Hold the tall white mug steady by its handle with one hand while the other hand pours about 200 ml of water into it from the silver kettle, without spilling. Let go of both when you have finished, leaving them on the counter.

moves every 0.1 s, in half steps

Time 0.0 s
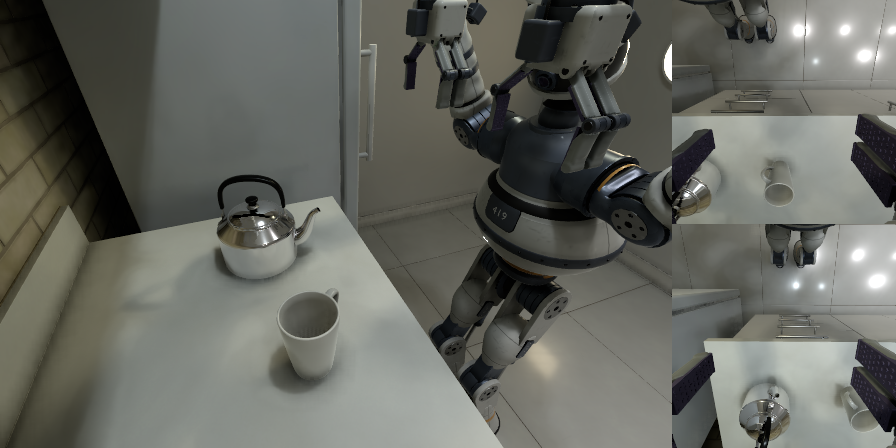C535 R539541407500600500533500406120e556512467 L558541349500600500533500406120e612518326

hold
R498500500
R491504494498500502500
R476510484491502507500
R460516473486504510500
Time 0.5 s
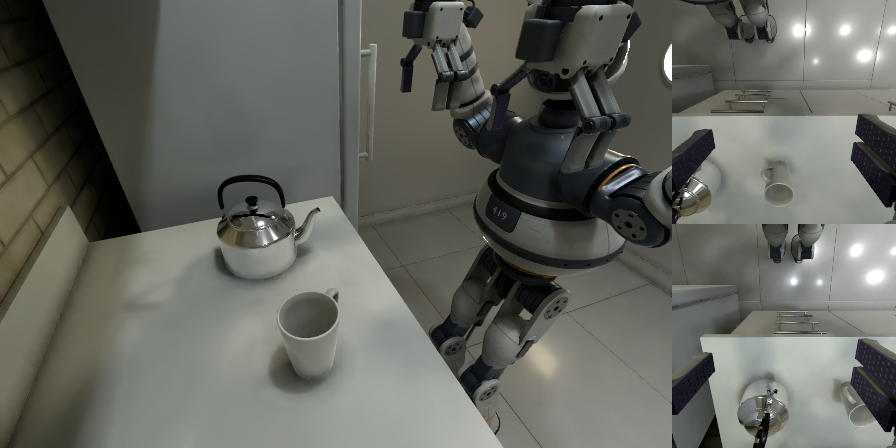C535 R537543405497600497532498405120e555512467 L558541349500600500533500406120e612517326

R441518466479504515500e497500506
R422522458476504520500e497502508
R402522455471504528500e496502512
R386522455468502533500e492504513
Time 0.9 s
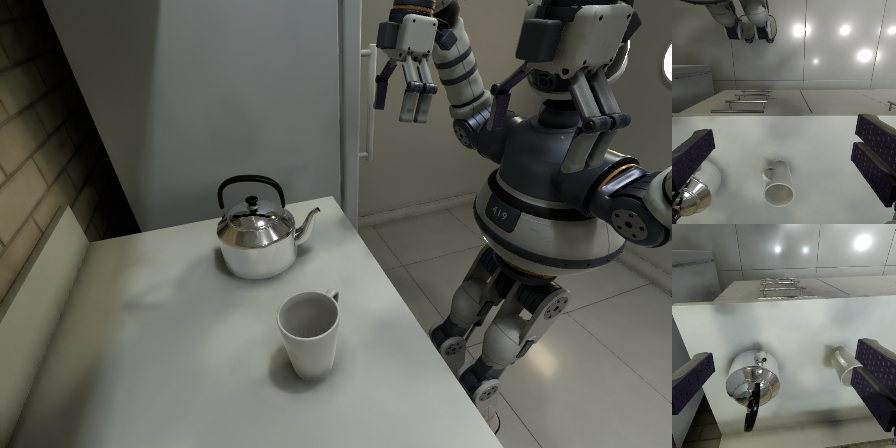C535 R521547397484597481531487406120e554513467 L558541349500600500533500406120e612518326

R368518455467500541500e491506519
R356510462468496547500e491506519
R349502471467494553500e491504519
R347498480470490558500e492506523
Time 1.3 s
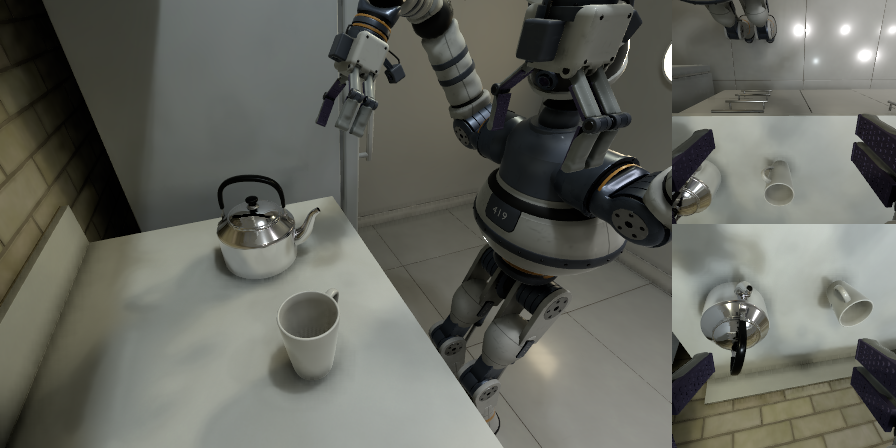C535 R493549390458582462538478410120e552514469 L558541349500600500533500406120e612517326

R351490491473486562500e492506525
R362484501477482567500e492506525
R377478510479480567500e493506527
R398480517483476566500e492506523
